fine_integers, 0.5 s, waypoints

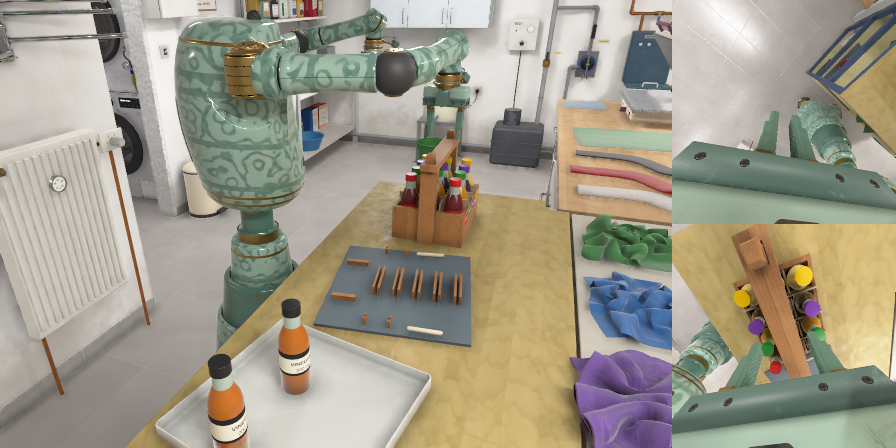R 523 -102 1117, 0 -1 -100, 85 -53 0, 63. L 414 494 1160, 0 0 -100, 3 -100 0, 16. Base. Camera 166 -1339 1440, 5 91 -42, 100 -6 -2
52321,-10228,111698,27454,15156,-77,6265,41443,49444,115981,31398,424,15,1624,0,0,0

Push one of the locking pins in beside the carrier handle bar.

42217,-25438,112849,30626,6851,-90,2365,41426,49392,116005,31392,429,25,1624,-1,-3,-2
